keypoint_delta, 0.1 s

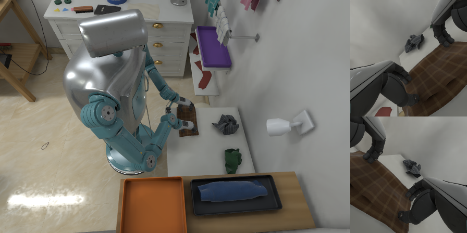R 164 1059 521, 17 99 1, 98 -17 6, 42, tips 15 20 124, 21 76 125, 4 76 125. L 153 1058 682, 18 98 1, -98 18 -6, 41, tips 15 -20 124, 21 -76 125, 4 -76 125. Base. Camera 1079, 7 86 51, 100 -8 0

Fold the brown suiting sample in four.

R495501499495502500504500500t500495501m500500500 L494502500494501500506499500t500506501m500501500 B500500500
